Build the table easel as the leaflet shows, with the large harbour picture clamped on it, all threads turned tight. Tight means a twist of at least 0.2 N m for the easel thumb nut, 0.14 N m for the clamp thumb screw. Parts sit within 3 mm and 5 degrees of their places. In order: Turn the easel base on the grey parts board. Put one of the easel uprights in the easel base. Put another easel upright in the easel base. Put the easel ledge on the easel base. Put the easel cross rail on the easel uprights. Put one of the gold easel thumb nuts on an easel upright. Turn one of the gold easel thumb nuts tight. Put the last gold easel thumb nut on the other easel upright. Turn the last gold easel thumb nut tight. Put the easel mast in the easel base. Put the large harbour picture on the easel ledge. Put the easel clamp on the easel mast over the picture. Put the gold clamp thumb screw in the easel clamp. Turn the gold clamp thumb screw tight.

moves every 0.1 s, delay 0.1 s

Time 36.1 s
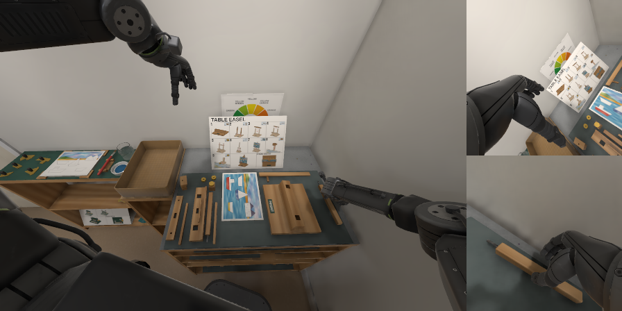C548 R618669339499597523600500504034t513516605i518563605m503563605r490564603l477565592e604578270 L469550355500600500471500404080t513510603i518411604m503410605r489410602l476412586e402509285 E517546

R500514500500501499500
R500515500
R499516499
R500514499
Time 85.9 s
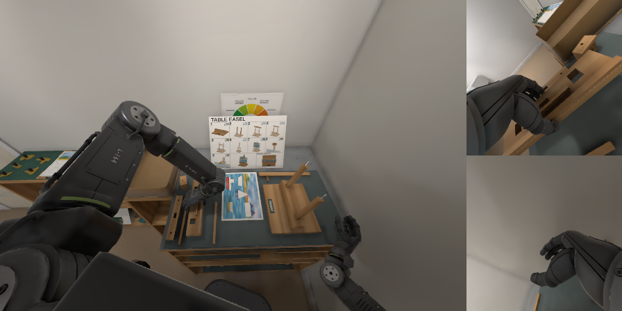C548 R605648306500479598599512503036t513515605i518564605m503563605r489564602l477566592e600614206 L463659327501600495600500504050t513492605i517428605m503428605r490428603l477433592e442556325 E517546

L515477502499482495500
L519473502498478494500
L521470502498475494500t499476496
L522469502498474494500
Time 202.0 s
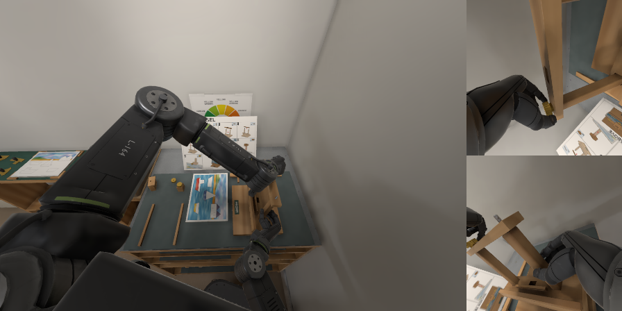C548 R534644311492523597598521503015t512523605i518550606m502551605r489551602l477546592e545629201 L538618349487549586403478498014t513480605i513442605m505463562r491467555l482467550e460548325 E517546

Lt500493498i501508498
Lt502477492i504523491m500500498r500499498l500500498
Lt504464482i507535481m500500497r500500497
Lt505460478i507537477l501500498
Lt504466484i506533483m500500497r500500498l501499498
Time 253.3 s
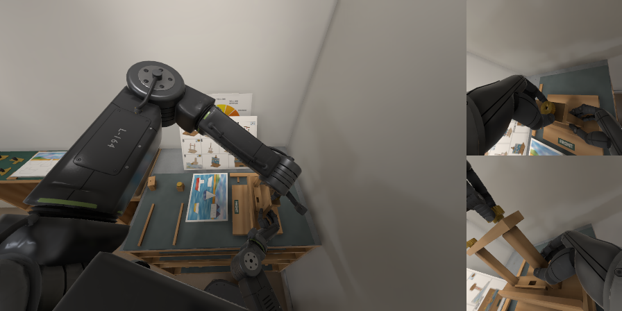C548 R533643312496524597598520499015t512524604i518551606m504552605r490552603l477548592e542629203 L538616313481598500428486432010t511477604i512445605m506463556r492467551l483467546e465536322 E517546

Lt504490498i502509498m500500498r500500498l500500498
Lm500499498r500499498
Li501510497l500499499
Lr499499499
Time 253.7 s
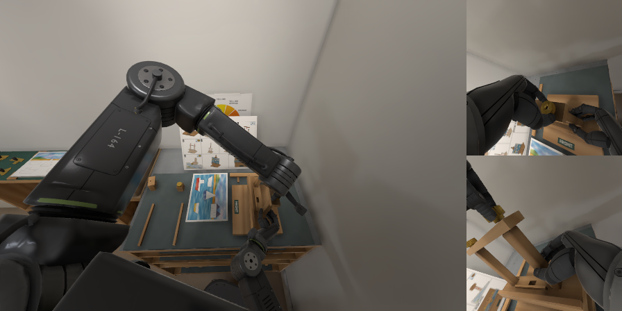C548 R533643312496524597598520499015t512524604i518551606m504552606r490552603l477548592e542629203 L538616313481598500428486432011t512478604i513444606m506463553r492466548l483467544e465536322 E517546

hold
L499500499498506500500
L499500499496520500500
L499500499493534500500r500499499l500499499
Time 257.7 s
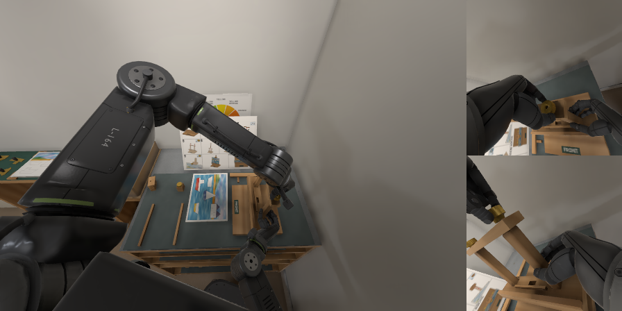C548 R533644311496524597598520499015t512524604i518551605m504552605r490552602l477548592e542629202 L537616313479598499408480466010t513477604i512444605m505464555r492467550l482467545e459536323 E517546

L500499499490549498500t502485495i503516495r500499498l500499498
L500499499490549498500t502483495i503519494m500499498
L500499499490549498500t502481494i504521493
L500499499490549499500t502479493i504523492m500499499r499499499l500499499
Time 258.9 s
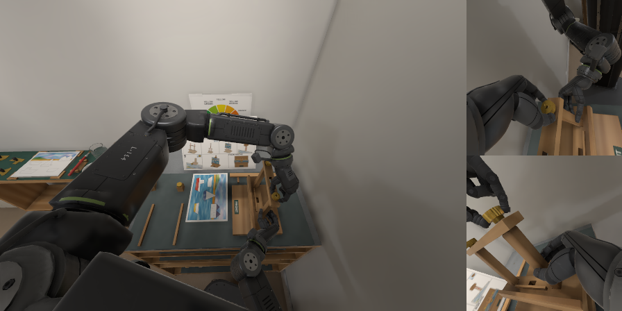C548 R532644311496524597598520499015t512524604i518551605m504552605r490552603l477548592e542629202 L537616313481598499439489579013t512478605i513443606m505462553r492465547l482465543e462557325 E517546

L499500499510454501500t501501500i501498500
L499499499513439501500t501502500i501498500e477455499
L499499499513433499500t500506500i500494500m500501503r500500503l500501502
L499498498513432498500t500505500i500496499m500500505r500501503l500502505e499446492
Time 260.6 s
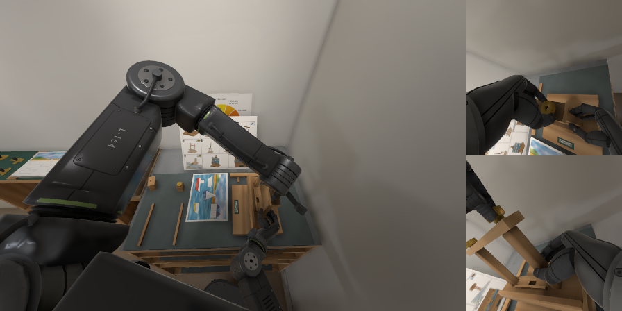C548 R533643312496524597598520499015t513524604i518551605m504552605r490552603l477548592e542629202 L537616313480598500429485432010t513477604i512445605m505464560r492466554l482467548e465536322 E517546

L500499499494532500500m500500497r500500498
L499499499491542500500r500500498l500500498
L499499499490546499500m500500497r500500498l500500498
L499499499490548499500
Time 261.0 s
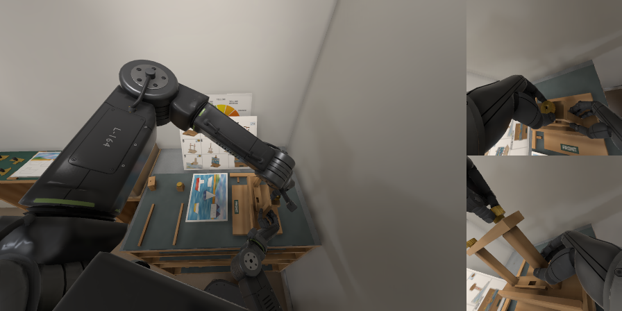C548 R533644312496524597598520499015t513524604i518551605m504552605r490552603l477548592e542629203 L537616313479598500411481459010t513477604i512445605m506464557r492466551l483467546e459536323 E517546

L500499499490548498500m500500497r500500498l500500498
L500499500490549498500
L500499499490549498500
L499499499490549499500m500499499r500499498l500499499
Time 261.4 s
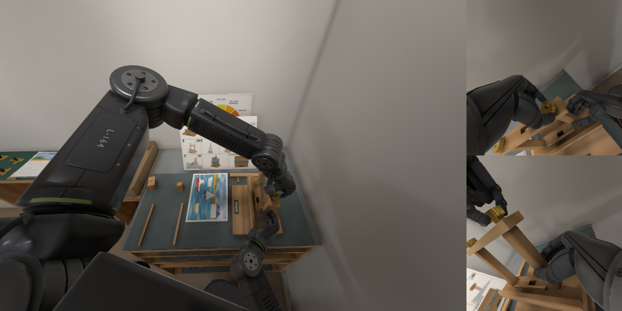C548 R533644312496524597598520499015t513524604i518551605m504552605r490552603l477548592e542629203 L537616313479598500403480510010t513477604i512445605m506464554r492467549l482467544e455542325 E517546

L499499499490550499500e508535503
L500499498490550499500
L500499498490547499500
L500499498492537499500
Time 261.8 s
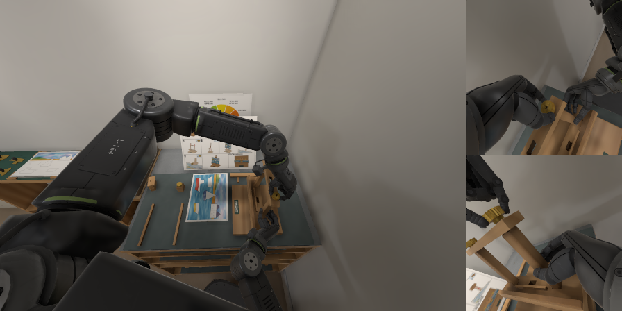C548 R532643312496524597598520499015t513524604i518551605m504552605r490552603l477548592e542629202 L537616313480598500421484559010t513476604i512444605m506463553r492466548l482466543e459552325 E517546

L499499498495525499500t501485496i503514496r500499500l500499500
Lt500496499i500503499r500499500l500499500
L499499499501499500500t500501500i500499500r500501500l500501500
L499500499505477500500t500501500i500499500r500501500l500501500e486486501
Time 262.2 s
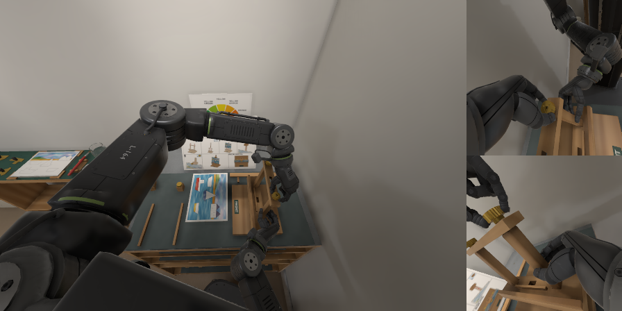C548 R532643311496524597598520499015t513524604i518551605m504552605r490552603l477548592e542629202 L537616313481598500440488579012t513477605i512443605m506463553r492465548l482465543e462556325 E517546

Re500499502 L499500499509456501500t500502500i500499500
L499499499512440500500t500502500i500498500
L499498499513434499500t500506500i500494500m500501502r500500501l500500501e486447495
L499498498513434498500t500505500m500500505l501501503e497448492
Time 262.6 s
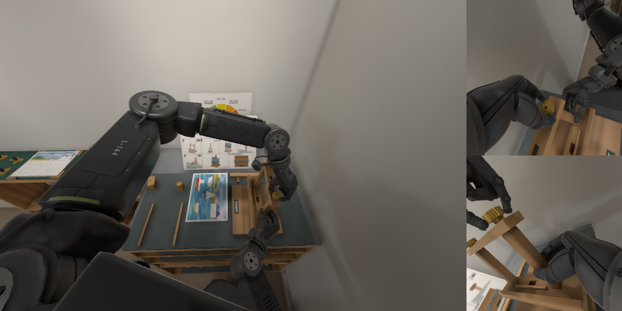C548 R533643312496524597598520499015t513524604i518551605m504552605r490552603l477548592e543629202 L537616313479598501412480544015t512480605i512441605m506463553r492466548l482467543e456545325 E517546

L500498497513435498500i500497500m500501507r500500504l501501505e506464493
L500498497513434498500m500500505
L501498498513434498500t500495500i500503500m500500505r499500506l500500504
L502498499512444497500t500494500i500505500
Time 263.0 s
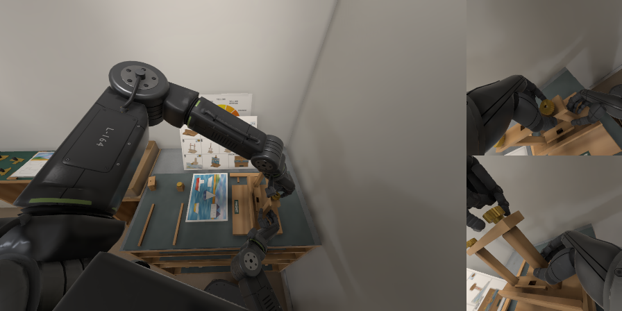C548 R533644312496524597598520499015t513524604i518551605m504552605r490552603l477548592e543629203 L537616313478598499406479474021t512484605i512437605m506464560r492466552l482468548e459535323 E517546

L502497500510457498500i500505500
L501498500507474499500t500495500i500505500r500500501
Lt500496500i500505500
L500499499502495500500t500501500i500505500
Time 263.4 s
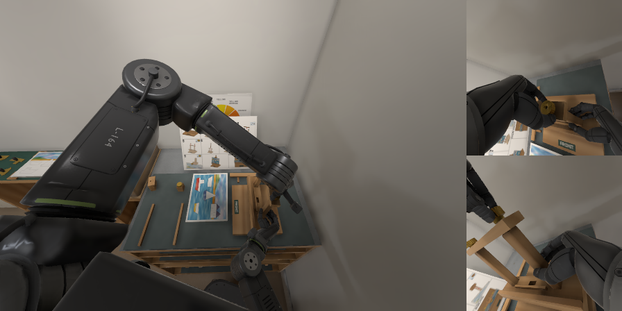C548 R533644312496524597598520499015t513524604i518551605m504552605r490552603l477548592e542629203 L537616313480598500426485434013t512478605i512442605m506464562r491466555l482467550e465536322 E517546

Lt501495499i501504499
Lt502486496i502512496m500500498r500500498l500499499
Rt502521493i499486495m500495498r500495498 Lt503477492i503519493m500500497l501500498
L499500498499502500500t503477492i504520493r500500497
L499500498497514500500t503477492i504521493m500500497l501500498
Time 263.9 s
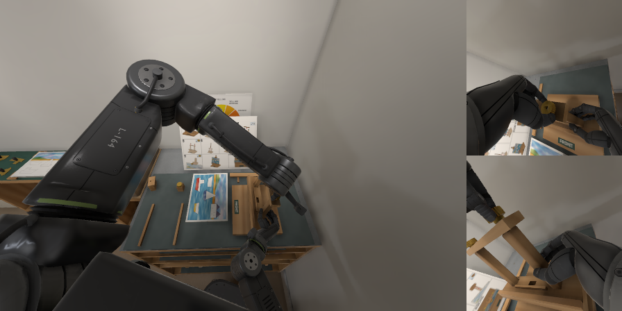C548 R533644312496524597598520499015t513524604i518551606m504552605r489552603l477548592e542629203 L537616313480598500428486432010t513477604i513445605m506463560r492466554l482467549e465536322 E517546

L499500499494529500500t502478492i503521492m500500497r500500498l500500498
L499499499492540500500r500500498l500500498e478498502
L499499499491546500500t503478492m500500497r500500498l500500498
L499499500490548499500
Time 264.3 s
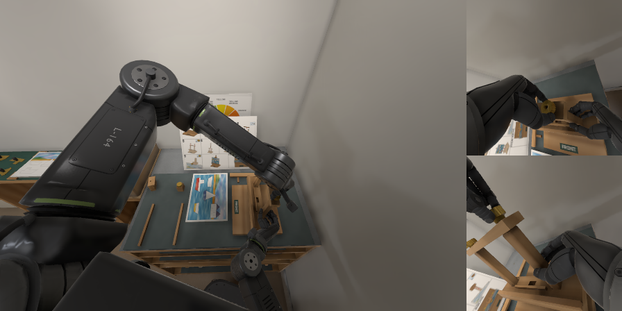C548 R533644312496524597598520499015t512524604i517551606m503552605r489552602l477548592e542629203 L537616313479598500412481456009t512476604i513444605m506463557r492467551l482467546e460535323 E517546

L500499500490549499500m500500498r500500498l500499498
L500499500490549498500m500500498r500499498
L500499500490549498500
L500500499490549499500
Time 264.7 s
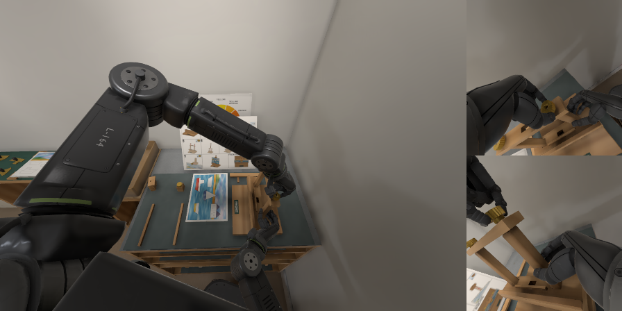C548 R533644312496524597598520499015t512524604i517551606m503552605r489552602l477548592e542629203 L537616313479598500402479507009t513476604i512444605m506463554r492466549l482466544e455541324 E517546

L500500499490549499500m500499499r500499499l500499499
L500500498489550499500
L499499498490548499500e520532500
L499499498491539499500
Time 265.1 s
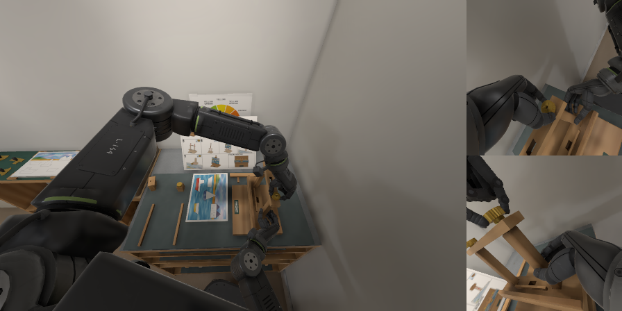C548 R533644312496524597598520499015t512524604i517551606m503552605r489552602l477548592e542629202 L537616313480598500419483557010t514476604i512444605m506462553r492465548l482465543e458553325 E517546

L499499498494528499500t501484495i503516495r500499499
Lt500494499i501506499r500499500
L499499499500504500500t500501500i500499500r500501500
L499500499505482501500t500501500i500499500r500501500e489489501
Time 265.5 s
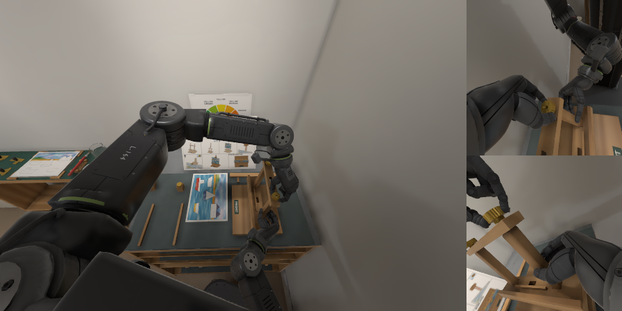C548 R532644311496524597598520499015t512524604i517551606m503552605r489552602l477548592e542629202 L537616313481598499440489579011t513477605i513444605m506462553r492464548l482465543e462556325 E517546

L499500499509460501500t500501500i500498500e478473501
Re500500501 L499500499512442500500t500502500i500498500
L499499499513434499500t501506500i500495500m500500502r500500501l500500501e483447496
L499497498513433498500t500506500m500501505r500501503l501502502
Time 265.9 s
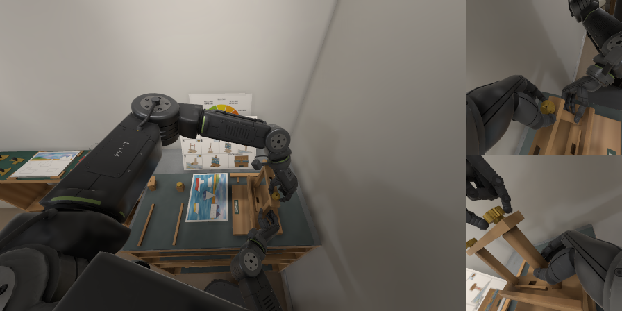C548 R533643312496524597598520499015t512524604i517551606m503552605r489552602l477548592e543629202 L537616313479598501414481548015t513479605i512441605m506462553r492465548l482465543e457545325 E517546

L499498497512434498500m500502506l500502504e503460493
L500498497513434498500t499501500m499501506r500501505l500500503
L501498498513434498500t499497500i500502500m499500505r500500506l500500505
L502498499513442498500t499494500i500506500
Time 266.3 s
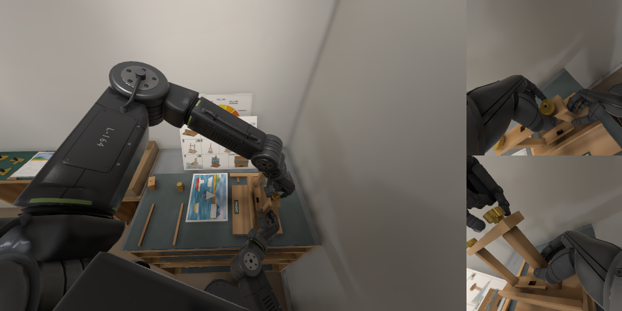C548 R533644312496524597598520499015t512524604i517551606m503552605r489552602l477548592e543629203 L537617313478598499407479469020t513484605i512437605m505464561r492467553l482467548e459535323 E517546

L502497500511454498500t500494500
L501498499507471498500t500495500i500506500
L500498500504484499500t500495500i500506500
L500499499t500500499i500506500
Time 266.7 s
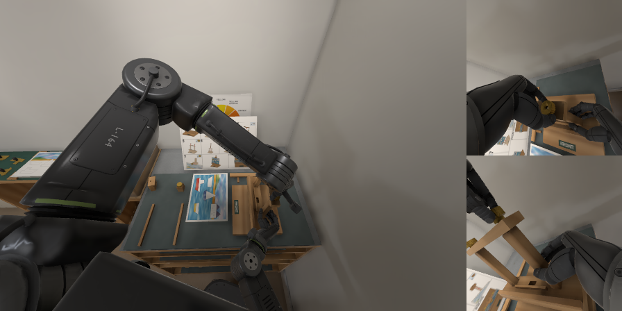C548 R532644312496524597598520499015t512524604i517551606m503552605r489552602l477548592e542629203 L537616313480598499426485434012t512478605i513442606m505464562r492466556l482467550e465535322 E517546

Lt501493498i501507498r500500499l500500499
Lt502484495i502515495m500500498r500500497l500500498
Lt503476492i504521491m500500497
L499499499500501500500l501500498
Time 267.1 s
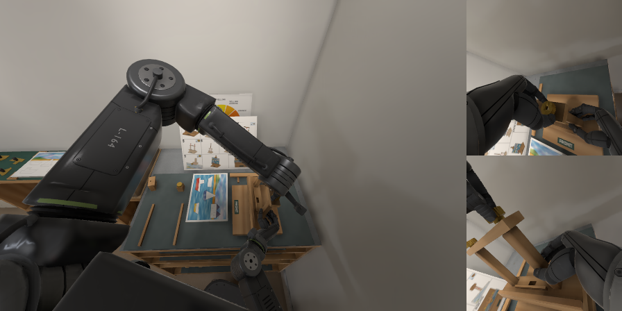C548 R533644312496524597598520499015t512524604i517551606m503552605r489552602l477548592e543629203 L537616313480598500428486432010t512477604i513445605m505464560r492466554l482467549e466536322 E517546

L499499499498512500500t503477492i503521492m500500497r500500498l501499498
L499500499495526500500r500500498
L499500499492539500500m500500497r500500498l500500498e478499502
L499500499491545500500r500500498l500500498
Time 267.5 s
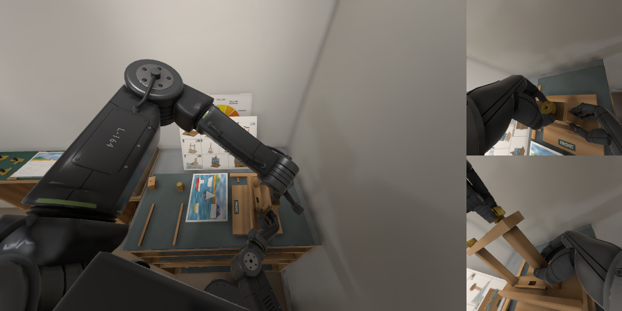C548 R533644312496524597598520499015t512524604i517551606m503552605r489552602l477548592e542629203 L537616313480598500416482448010t513477604i513445605m505464557r492466551l483466546e462536323 E517546

L499499499490548499500
L500499499490549499500m500500498r500500498l500500498
L500499500490549498500
L500499500490549498500
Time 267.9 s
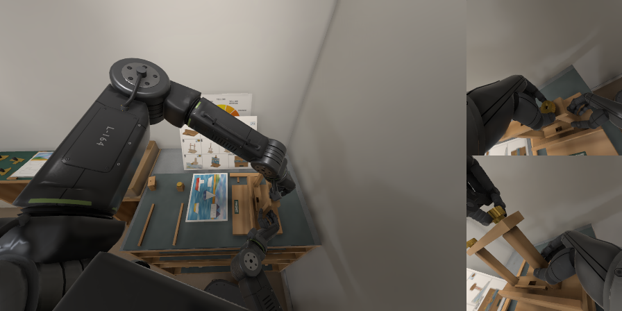C548 R532643312496524597598520499015t512524604i517551606m503552605r489552602l477548592e542629203 L537616313479598500403479491009t513476604i512445605m505464555r492466549l482466544e457537324 E517546

L499499499490549498500m500499498r499499499l500499499
Rt501521492r501495498 L499499499490549499500
L499500499490550499500
L500500498490549499500e522532501
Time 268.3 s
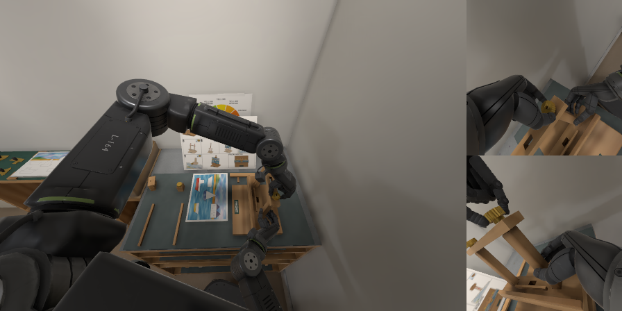C548 R533643312496524597598520499015t512524604i517551606m503552605r489552602l477548592e542629202 L537616313480598500411482543010t514476604i512444605m505463553r491466548l482465543e456549325 E517546

L500499498491541499500t501479492i504522491r500499499
L499499498493530499500t500482494i503519493
L499499498496517500500t500492498i501508498
L499499499499507500500t501500500i500499500r500501501
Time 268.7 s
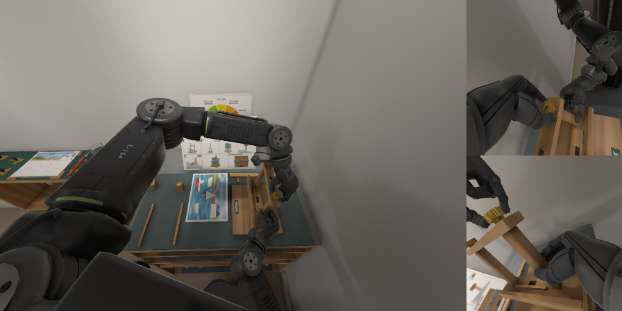C548 R532644312496524597598520499015t512524604i517551606m503552605r490552602l477548592e542629202 L537616313481598499437488577010t513476604i512444605m505463553r491465548l482465543e462556325 E517546

L499500499504486501500t501501500i500499500
L499500499508464501500t500502500i500499500e480478501
Re500500501 L499500499512445500500t500502500i500498500
L499499499513435499500t500504500i500496500e480450497
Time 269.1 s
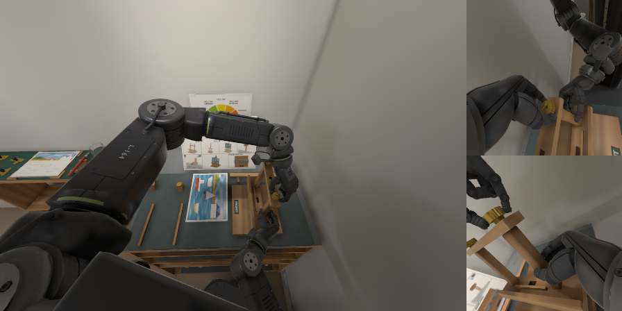C548 R532643312496524597598520499015t512524604i517551606m503552605r490552602l477548592e542629202 L537616313479598501426484565014t513479604i512442606m505463553r492466548l482465543e458550325 E517546

L499497499513433498500t500505500i501495500m500501504r500500503l500502502
L499498497512434498500i500497500m500500505r500501503l500502505e503456492
L500498497513435498500m500499506r500501503e510472494
L501498497513434498500t499499500i500501500m500500507r500500505l500500505
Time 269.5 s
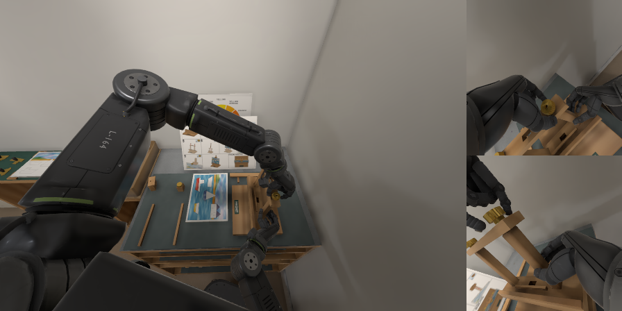C548 R533644312496524597598520499015t512524604i517551606m503552605r490552602l477548592e543629203 L537617313478598500402478499020t513483604i513437606m505463557r492466551l482467546e457536323 E517546

L502498499513440498500t499495500i500506500
L502497500511451497500e526498496
L502498500508467498500t500496500i500506500
Lt500496500i500507500
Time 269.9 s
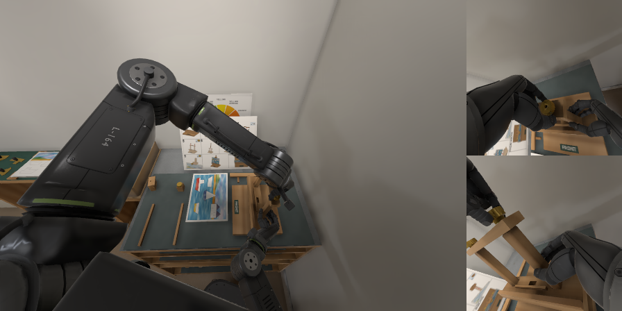C548 R533644312496524597598520499015t512524604i517551606m503552605r490552602l477548592e542629203 L537616313480598499421483441014t512479604i513442606m505464563r492466555l482467550e464535322 E517546

L500499499
Lt501496499i501506498
Lt502487496i502513495m500500498r500500498l501500498
Lt503479493i504520492m500500497
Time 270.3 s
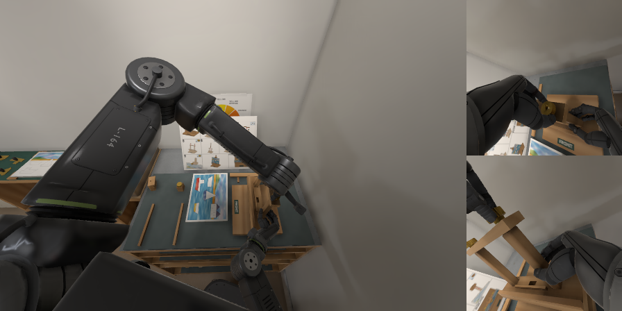C548 R533643312496524597598520499015t512524604i517551606m503552605r490552602l477548592e542629203 L537616313481598500428486432011t512479604i513445605m505463562r492466555l482467550e466535322 E517546

Lt503478493i504521492r500500497
Rt502521493r501496499 L499499498498509500500t502478493i503522492m500500497l501500498
L499499498496523500500m500500497r500500498
L499499499493536500500t503478493r500500498l500500498
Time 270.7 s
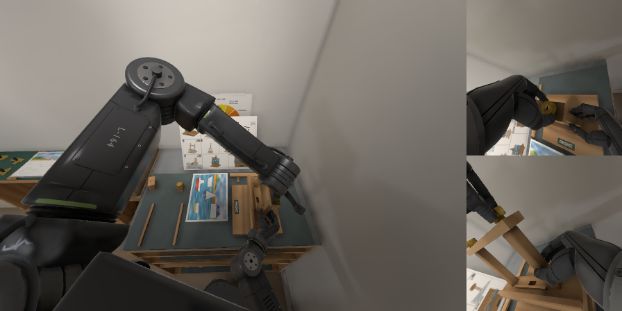C548 R532643312496524597598520499015t512524604i517551606m503552605r490552602l477548592e542629203 L537616313480598500423484438010t512478604i512446605m505463558r492466552l483467547e464535322 E517546

L499499500491544500500m500500497r500500498l500500498e478498502
L499499500490548500500
L500499499490549499500t502479493i504522491m500500498r500500498l500500498
L500499499490549498500m500500498r500500498
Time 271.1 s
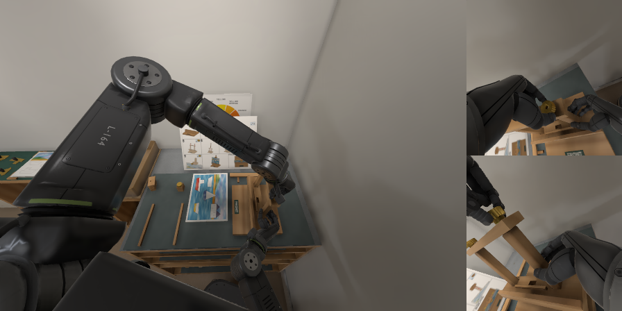C548 R532644312496524597598520499015t512524604i517551606m503552605r490552602l477548592e542629203 L537616313479598500404479482010t514477604i512445606m505463555r492466550l482467545e458535323 E517546

L500499499490549498500
L500499499490549498500
L499500499489549499500m500499498r500499499l500499499
L499499499489549499500
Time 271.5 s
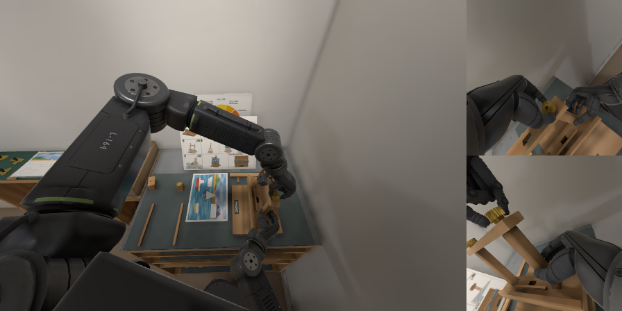C548 R533644312496524597598520499015t512524604i517551606m503552605r490552602l477548592e543629202 L537616313480598500411481540010t514477604i512445605m505463553r492466548l482466544e456545325 E517546

L499499499489549499500
L499499498491543499500e522524500
L499499498493533499500t500481493i504522492r500499499
L499499498496520499500t500490497i502511497
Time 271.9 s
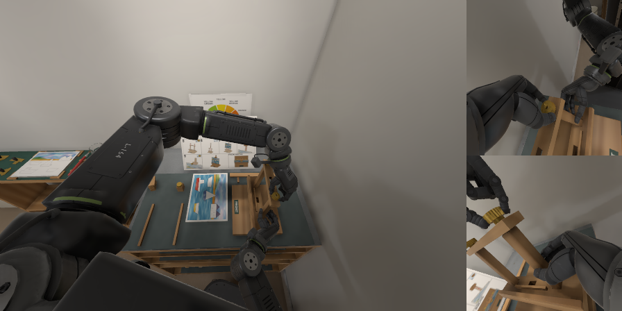C548 R532643312496524597598520499015t512524604i517551606m503552605r490552602l477548592e542629202 L537616313480598500434487574010t513477604i513445606m505462552r492465548l482466543e461554325 E517546

Lt501500500i499500500r500501500
L499500499503490500500t501501500i499499500r500501501
L499500499507468501500t501501500i500499500
L499500499511448501500t501502500i500498500e475468501
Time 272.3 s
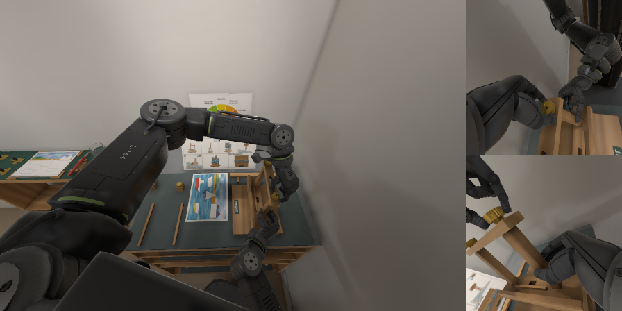C548 R532643312496524597598520499015t512524604i517551606m503552605r490552602l477548592e542629202 L537616313480598500432486572014t513479604i512443606m505462552r492466548l482466543e461554325 E517546

L499499499513437500500t501503500i500497500
L499498499513433499500t500506500i500494499m500501504r500500503l500500501e492441493
L499498498513434498500t499504500m500501505r500501503l500501504e502449491
L500498497513435498500i500497500m500500505r500501503e510465492
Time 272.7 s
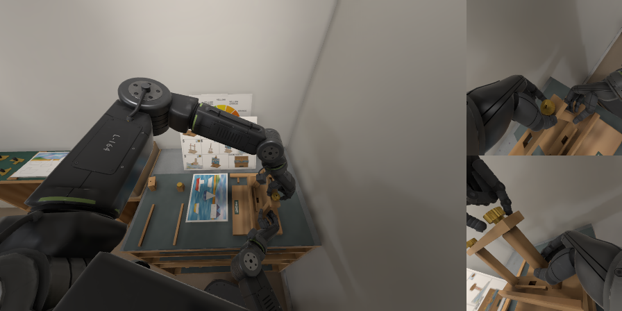C548 R533644312496524597598520499015t512524604i517551606m503552605r490552603l477548592e543629203 L537617314478598501403478511020t513484604i512437605m505463555r492466550l482466545e457539324 E517546

L500498497513434498500m500500505r500500504
L501498498513437497500t499494500i500505500m500500505r500499504l501500504
L502497500511448497500i500506500
L502497500509464498500t500495500i500506500m500500502
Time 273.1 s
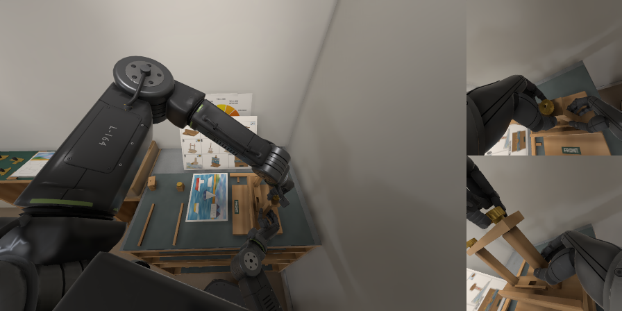C548 R533643312496524597598520499015t512524604i517551606m503552605r490552603l477548592e542629203 L537616313480598499417482447015t512480604i512440605m505463561r492466555l482467550e462534322 E517546

L501498500505479499500t500496500i500505500
L500499499t500496500i500506500
Lt500501500i500504500
Lt501493498i501508498l500500499
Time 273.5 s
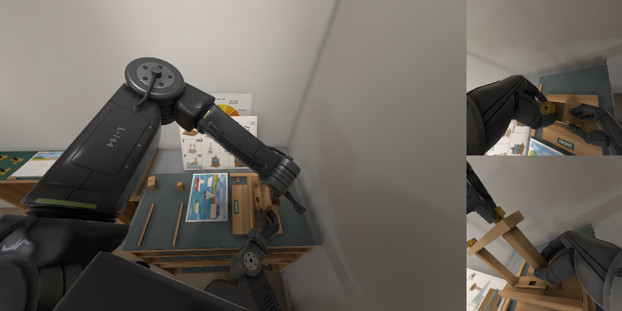C548 R533643312496524597598520499015t512524604i517551606m503552605r490552603l477548592e542629203 L537616313481598500428486432012t512479605i512444606m505463562r492466555l483467550e466535322 E517546

Lt503484495i503516494m500500498r499500498l500500498
Lt503477492i504522491m500500497
Lr500500498l500500498
L499499498500502500500t503477492m500500497r500500498l501500498
Rt503521493r500496498 L500499498498513500500r500500498e492497501
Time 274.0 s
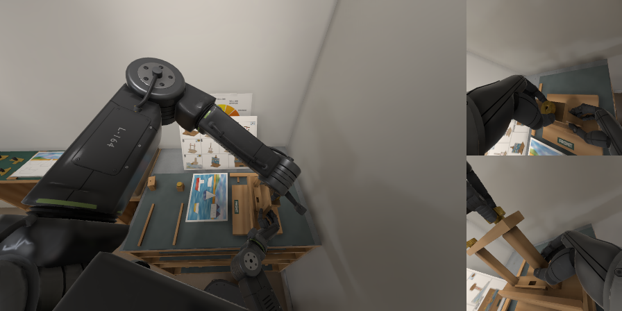C548 R533643312496524597598520499015t512524604i517551606m503552605r490552603l477548592e542629203 L537616313481598500428485432010t512477604i513445605m505463559r492466553l482467548e466535322 E517546

L500499499495528500500m500500497r500500498l500500498
L499499499492540500500
L499500499491546500500m500500497r500500498l500500498
Rr500497499 L499499499490548499500
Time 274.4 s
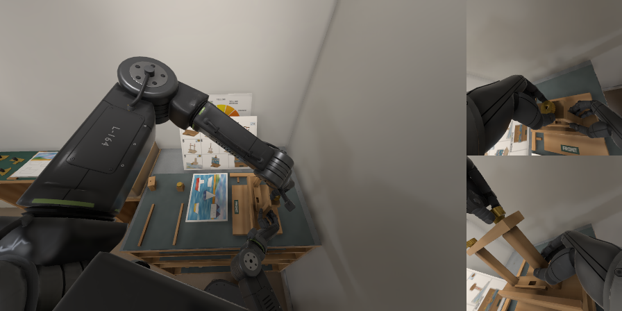C548 R533644312496524597598520499015t512524604i517551606m503552605r490552602l477548592e543629203 L537616313479598500410481461010t513477604i513445605m506463556r492466551l482467546e460535323 E517546

L500499499490548499500m500500498r500500498l500499498
L500499499490548499500
L500499499490549498500
L500499499490549499500t502479493m500499499r500499499l500499499
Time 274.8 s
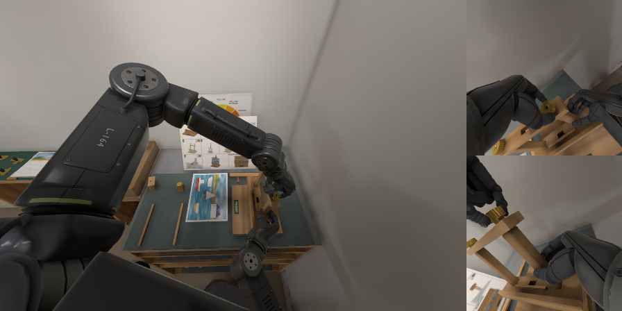C548 R533644312496524597598520499015t512524604i517551606m503552605r490552602l477548592e543629203 L537616313479598500403479512010t513476604i513445605m506463554r492466549l482466544e456540324 E517546

L499499499490550499500
L499500499489550499500e513536502
Re500500501 L499500498489549499500
L500499498491540499500i504522492r500499499
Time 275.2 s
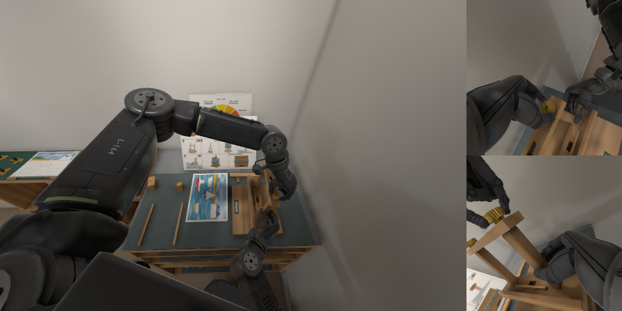C548 R532643312496524597598520499015t512524604i517551606m503552605r490552602l477548592e542629202 L537616313480598500423484561010t513476604i513444605m506462553r492465548l482465543e458550325 E517546

L499499498494529499500t501483495i503518494
Lt501493498i500507498
L499499498499505500500t502500500i498500500r500501501
L499500499504484500500t502501500i499499500
